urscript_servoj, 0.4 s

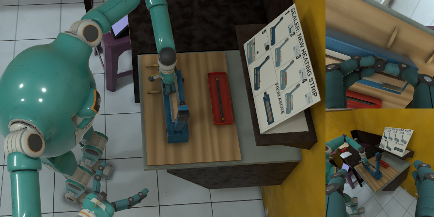R joints 51 72 21 97 131 -87 66, 412 -277 547, 24 93 -30, 97 -26 -4, 126, tips 0 -75 146, 12 74 147, -12 74 147. L joints 64 87 -67 128 -100 73 -168, 349 308 95, 0 0 -100, -69 73 0, 17, tips 0 18 130, 12 -16 131, -12 -16 132. Torso joints 463. Base. Camera 634 -633 1816, -14 43 -89, 94 34 2
servoj([0.8966, 1.2521, 0.3581, 1.6995, 2.2907, -1.5244, 1.1455]) # right
rq_move(0) # right
set_thumb([0.000, -0.075, 0.146]) # right
set_index([0.012, 0.074, 0.147]) # right
set_middle([-0.012, 0.074, 0.147]) # right
servoj([1.1134, 1.5162, -1.1634, 2.2358, -1.7417, 1.2700, -2.9309]) # left
rq_move(220) # left
set_thumb([0.000, 0.018, 0.130]) # left
set_index([0.012, -0.016, 0.131]) # left
set_middle([-0.012, -0.016, 0.132]) # left
set_torso([0.463])
set_base([0.000, 0.000, 0.0000])

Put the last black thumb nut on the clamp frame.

servoj([1.0957, 1.5175, -1.1314, 2.2392, -1.7339, 1.2841, -2.5057]) # left
rq_move(203) # left
set_thumb([0.000, 0.021, 0.130]) # left
set_index([0.012, -0.020, 0.131]) # left
set_middle([-0.012, -0.022, 0.132]) # left
set_base([0.000, 0.000, -0.0001])
